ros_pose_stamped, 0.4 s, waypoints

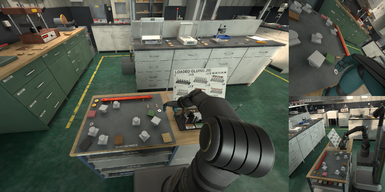R 427 -50 113, 0 0 -100, 75 67 0, 56, tips 13 5 105, 18 74 106, 4 74 105. Base. Camera 23 150 631, 74 -8 -67, -10 -99 0
pose: {position: {x: 0.4271, y: -0.0497, z: 0.1134}, orientation: {x: 0.408, y: 0.913, z: -0.001, w: 0.001}}
gripper: {position: 0.0564}
thumb: {thumb_x: 0.0127, thumb_y: 0.0047, thumb_z: 0.1046}
index: {index_x: 0.0176, index_y: 0.0737, index_z: 0.1055}
middle: {middle_x: 0.0035, middle_y: 0.0738, middle_z: 0.1051}
base: {forward: 0.0000, left: 0.0000, turn_left: 0.000}

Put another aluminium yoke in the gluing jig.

pose: {position: {x: 0.4260, y: 0.0302, z: 0.0793}, orientation: {x: 0.348, y: 0.937, z: 0.001, w: -0.001}}
gripper: {position: 0.0566}
thumb: {thumb_x: 0.0127, thumb_y: 0.0039, thumb_z: 0.1046}
index: {index_x: 0.0175, index_y: 0.0739, index_z: 0.1055}
middle: {middle_x: 0.0036, middle_y: 0.0736, middle_z: 0.1051}
